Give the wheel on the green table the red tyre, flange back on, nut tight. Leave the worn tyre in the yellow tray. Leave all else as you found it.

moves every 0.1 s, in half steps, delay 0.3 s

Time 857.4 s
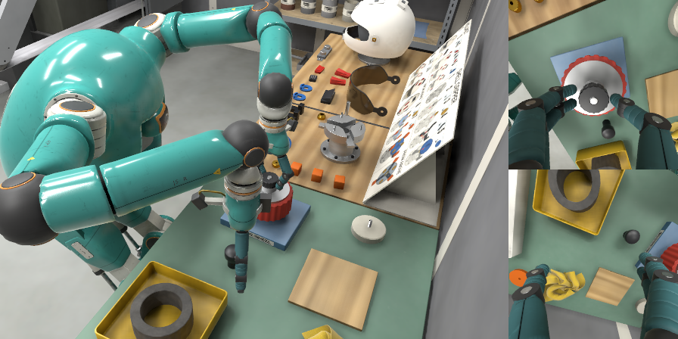C539 R501652379500600500497500600126t500425646i512574647m488574647e432603351 L515667447500600500577499437048t500533645i512468647m488468647e509600522

L500498500500390498500
L500500500500392500500
L500500500498398498500t500496500i500505500m500504500e489476495
L500500500498430498500t500495500m500505500
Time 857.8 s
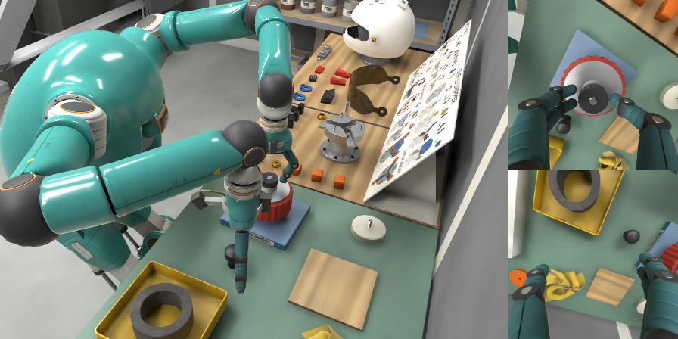C539 R501652379500600500497500600126t500425646i512574647m488574647e432604351 L515667447500600499599500513048t500533645i512468647m488468647e508596521

L500500500500466500500i500506500m500505500
L500502500500484500500t500495500i500506500m500505500
L500500500500490500500t500501500i500506500m500505500
L500500500500492500500t500499500i500501500m500501500
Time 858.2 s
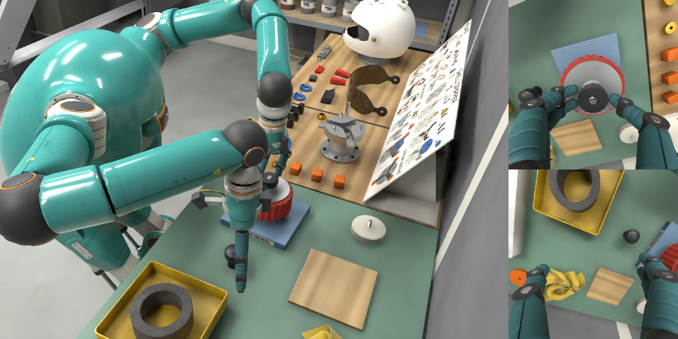C539 R501651379500600500497500600126t500425646i512574647m488574647e432603351 L515667447501600500568500574042t500530645i512472647m488471647e506592520

L500500500500502500500t500490498i500507498m500507498
L502500502500540500500t500480494i500513495m500513496
L502500502500580502500t500475491i500518493m500518494
L500500500502600502500
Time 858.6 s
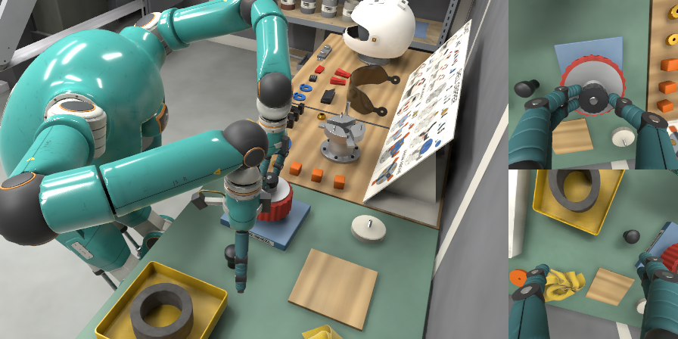C539 R501652379500600500497500600126t500425646i512574647m488574647e432603351 L515667447500600500560500580038t500530646i512475647m488474647e505591520

L500500500502604502500t500476491i500519494m500519494
L498500498502604502500
L498500500500604500500
L498500500500604500500
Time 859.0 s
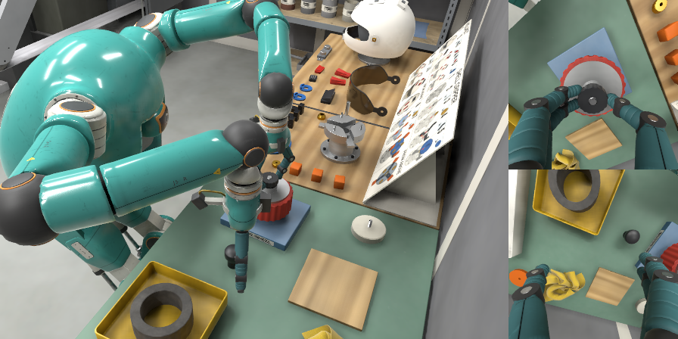C539 R501652379500600500497500600126t500425646i512574647m488574647e432603351 L515667447500600500591500542034t500527645i512476646m488475646e507595521

L498500500502604502500e504512500
L498500498502604502500
L496500500502604502500
L496500500502604502500
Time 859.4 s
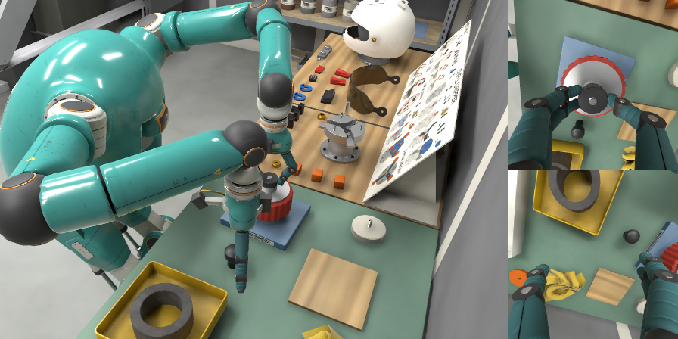C539 R501652379500600500497500600126t500425646i512574647m488574647e432603351 L515667447500600499594499466034t500527645i512476646m488475646e509599522

L496500500502606502500
L496500500502606502500
L496500500502604502500
L496500500502604502500e502508500
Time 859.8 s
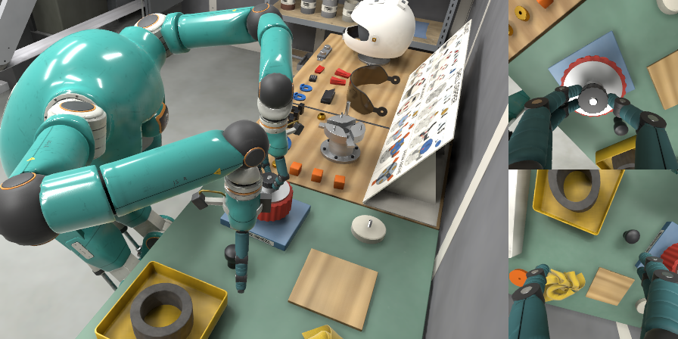C539 R501652379500600500497500600126t500425646i512574647m488574647e432603351 L515667447500600500543500410034t500527645i512476647m488475646e510602522

L496500502502604502500
L496500502502604502500
L496500502502604502500
L496500502502604502500
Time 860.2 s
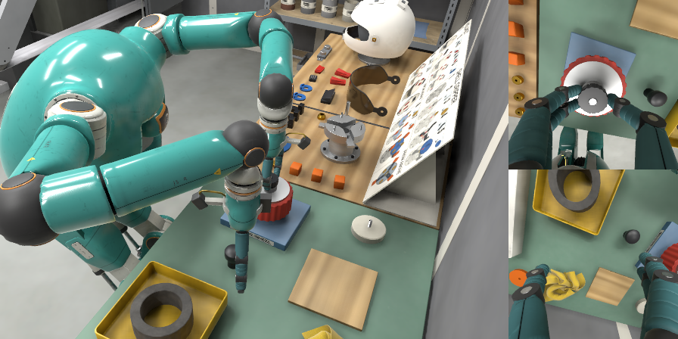C539 R501652379500600500497500600126t500425646i512574647m488574647e432603351 L515667447500600499467500406034t500527645i512476647m488475646e511605522

L496500502502604502500
L498500502502604502500
L498500502502602500500e500500500
L498500502502590500500
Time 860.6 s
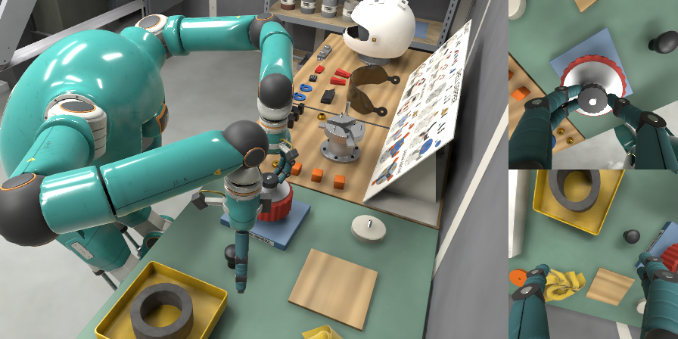C539 R501652379500600500497500600126t500425646i512574647m488574647e432603351 L515667447500600499410500456034t500526645i512476647m488475646e511608522

L498500502502576500500
L498500502502570500500
L498500502502570500500
L498500502502570502500
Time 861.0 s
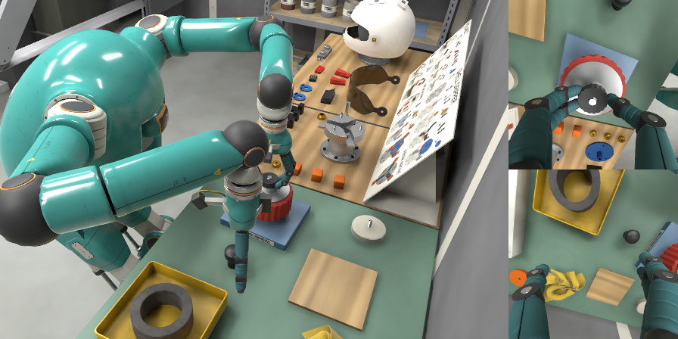C539 R501652379500600500497500600126t500425646i512574647m488574647e432603351 L515667447500600499404500527034t500526645i512476647m488475647e511609522

L498500500500566502500i500521493
L498500500500544500500
hold
hold
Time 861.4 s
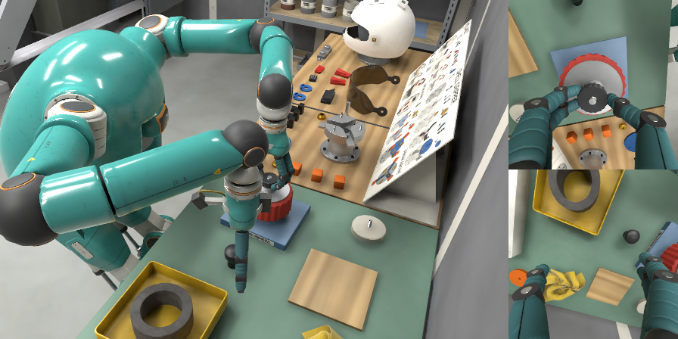C539 R501652379500600500497500600126t500425646i512574647m488574647e432603351 L515667447500600500429500570035t500527645i512475647m488475647e512611522

Lt500482495i500514496m500515496
Lt500494499i500505499m500505499
Lt500501500i500499500m500499500
Lt500502500i500498500m500498500
Lt500503500i500498500m500497500
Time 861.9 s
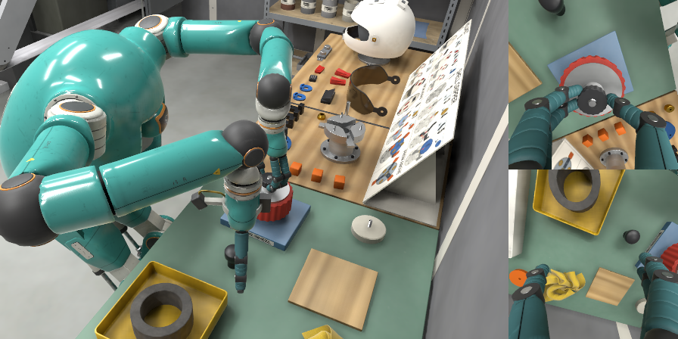C539 R501652379500600500497500600126t500425646i512574647m488574647e432603351 L514667447500600499443501582034t500527645i512477647m488474647e512611522

Lt500504500i500497500m500496500
Lt500506500i500491500m500494500
Lt500504500i500491499
Li500494499m500497500
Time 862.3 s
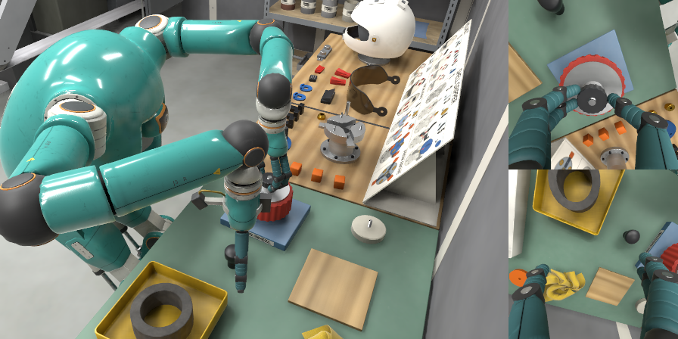C539 R501652379500600500497500600126t500425646i512574647m488574647e432603351 L515667447500600500444501583041t500530645i512473647m488471647e512611522

L500500498t500501500i500499500m500499500
L500496498i500501500
L500474500
L498448504t500505500i500497500m500496500
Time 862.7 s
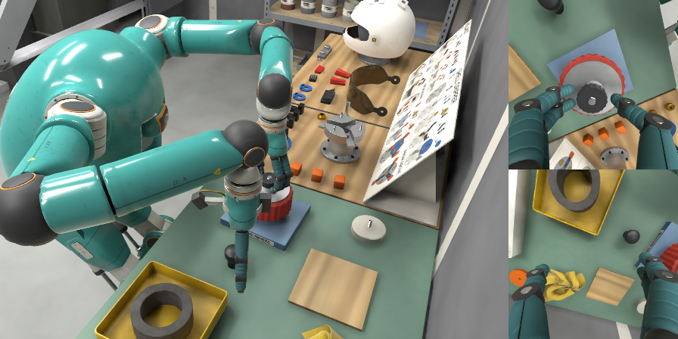C539 R501652379500600500497500600126t500425646i512574647m488574647e432603351 L515667447501600500444500583052t500534645i512465646m488466647e512611522

L492434525t500513500i500488500m500487500
L485434550500500502500t500520500i500480500m500480500
L481444572t500522500i500476500m500475500
L478456585t500526500i500473500m500474500
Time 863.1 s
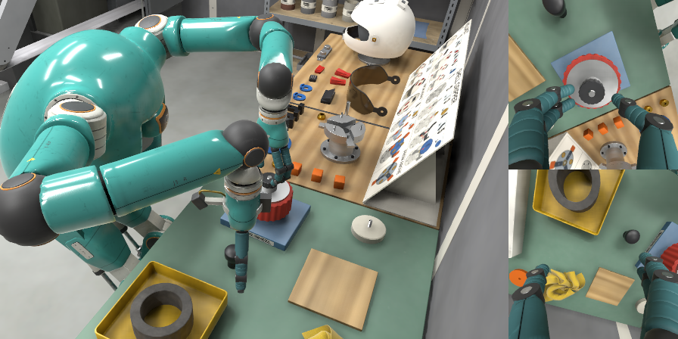C539 R501652379500600500497500600126t500425646i512574647m488574647e432603351 L515660448501600500444501583056t500537645i512464647m488464647e511608522

L479462587t500521500i500480500m500481500e500476580
L480466578t500512500i500488499m500489499e495476571
L484472560t500505499m500496499
L490482539
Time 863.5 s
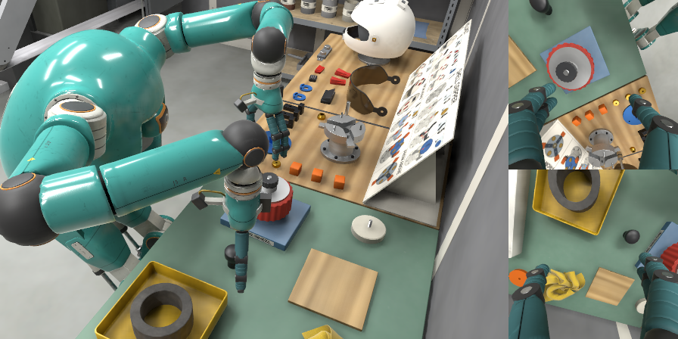C539 R501652379500600500497500600126t500425646i512574647m488574647e432603351 L510647467501600499444501583123t500570646i512430647m488430647e512601541

L496492519
L498498504
hold
L500500500
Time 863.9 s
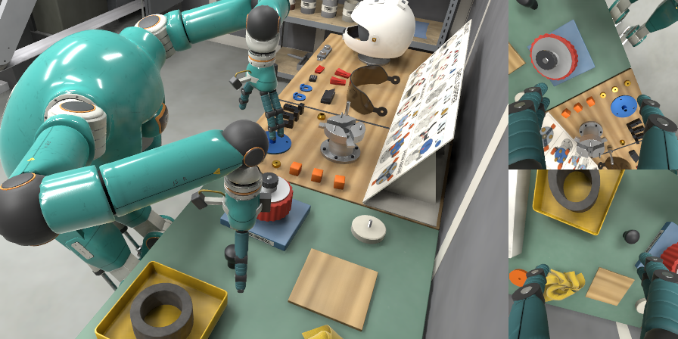C539 R501652379500600500497500600126t500425646i512574647m488574647e432604351 L508643476501600499444501583126t500575645i512426647m488427647e512598549

hold
hold
hold
hold
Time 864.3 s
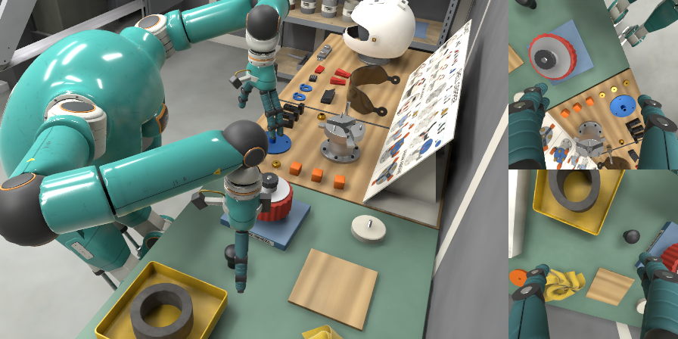C539 R501652379500600500497500600126t500425646i512574647m488574647e432604351 L508643476500600500444500583126t500575645i512426647m488426647e512598549

hold
hold
hold
hold
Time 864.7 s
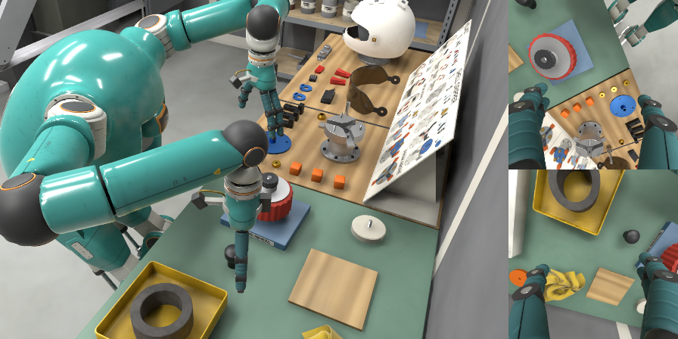C539 R501652379500600500497500600126t500425646i512574647m488574647e432604351 L508643476500600500444500583126t500575645i512426647m488426647e512598549

done
